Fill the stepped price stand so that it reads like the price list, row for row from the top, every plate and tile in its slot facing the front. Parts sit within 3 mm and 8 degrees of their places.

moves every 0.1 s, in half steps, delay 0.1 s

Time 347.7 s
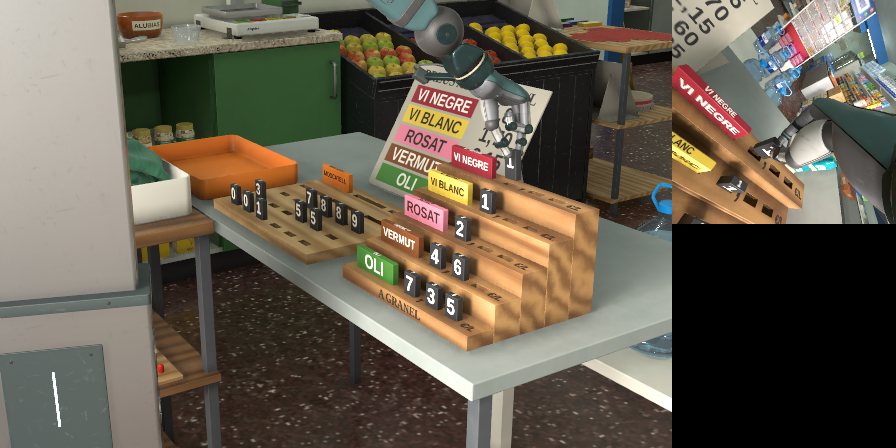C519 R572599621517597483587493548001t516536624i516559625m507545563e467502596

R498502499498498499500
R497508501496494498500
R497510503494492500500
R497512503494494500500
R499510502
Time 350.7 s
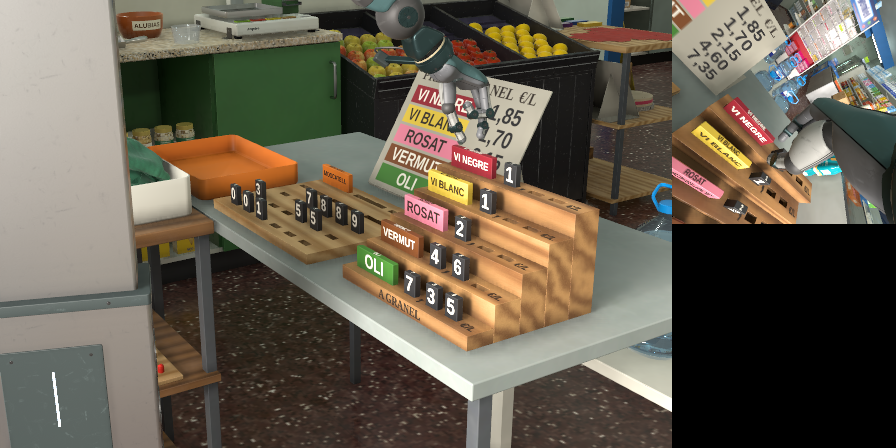C519 R553595630515598486585494552013t516527625i515566625m507543573e458490598

R415534560511502509500
R415536560511502509500
R415534560511502509500
R413534560513502510500
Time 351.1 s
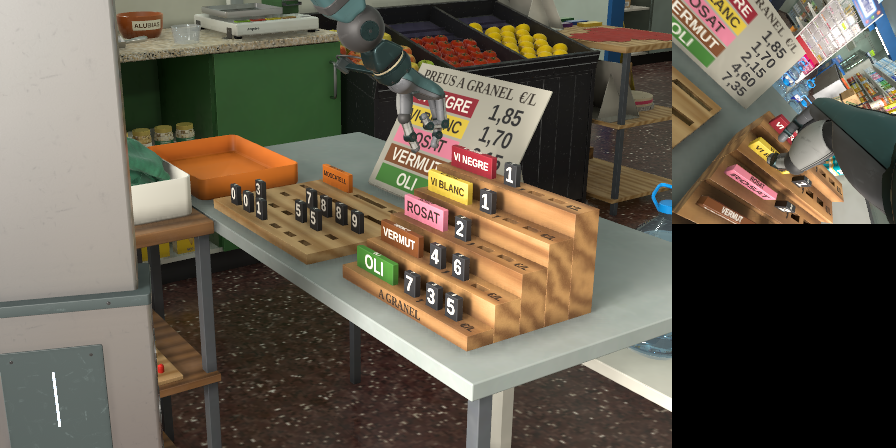C519 R536602643509599494586495550013t516527625i515566625m506544574e453487603

R413536560513502510500
R414536562513502510500
R414534562514502508500
R415534560514502508500
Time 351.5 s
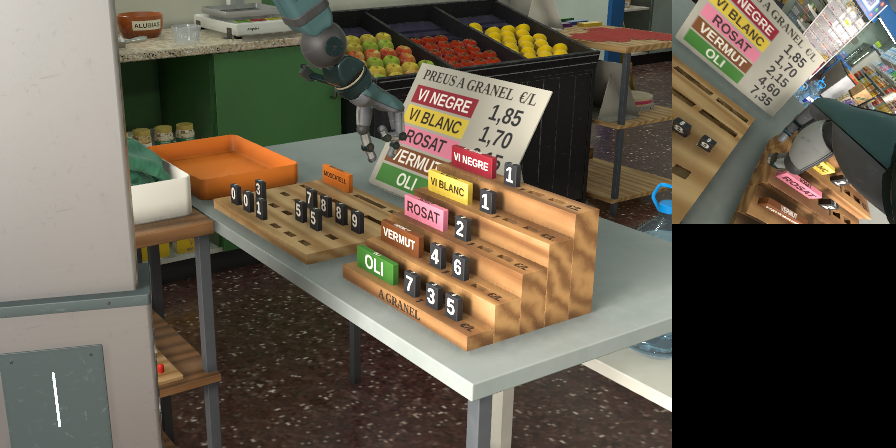C519 R518609655503600503587496548013t516527625i515566625m506544574e449486609

R413536560513502510500
R414536562513502510500
R414536562513500510500
R413536560515500511500
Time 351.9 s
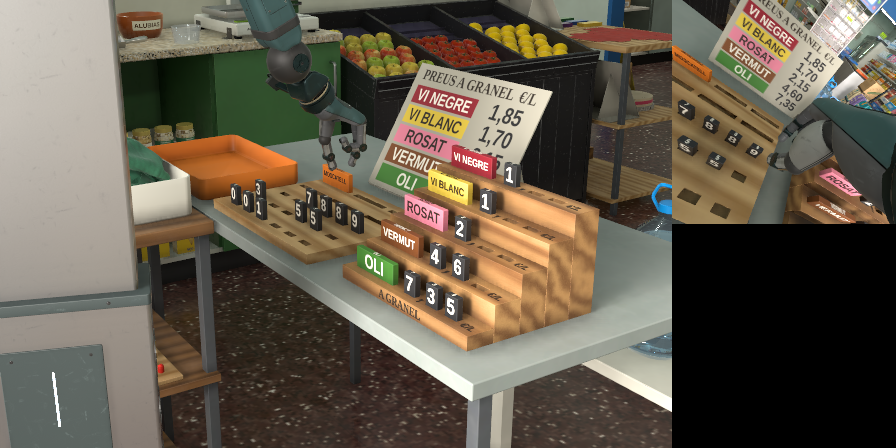C519 R501616667497599513588497547013t516527625i515566625m506544574e446488617

R413536560516502509500
R413536560518500509500
R412536561515500511500
R413540560517500511500
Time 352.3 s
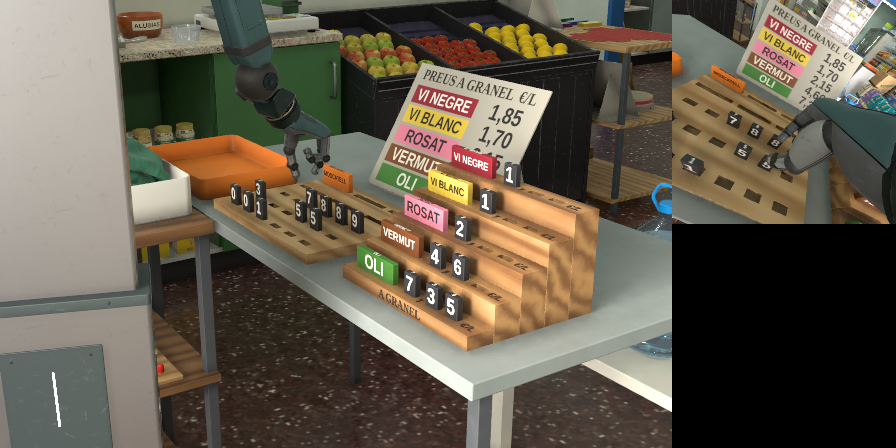C519 R483624680490597524589497546013t516527625i515566626m506544574e442492626

R416542557517500511500
R426542550516500509500
R440540542512500507500
R458536528509500506500
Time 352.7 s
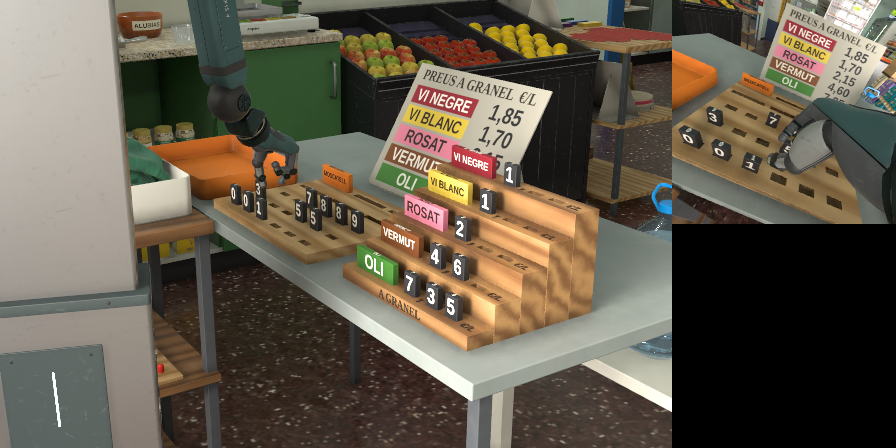C519 R467632691484592534589499546013t516527625i515566626m506544574e438499637

R476528516505500504500
R488516508
hold
hold
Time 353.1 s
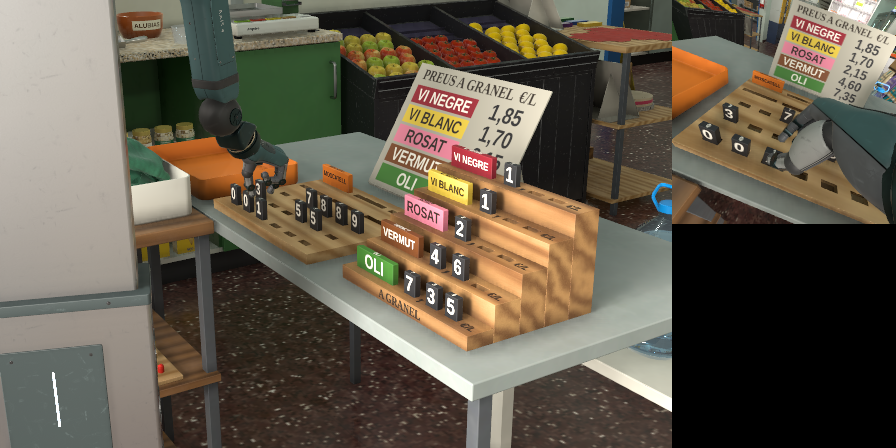C519 R462637694481591537589499546013t516527625i515566626m506544574e437505642

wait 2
R500512500t500506500i500495500
R499522502
R499526502i500495500
R500522500t499505500i500494500
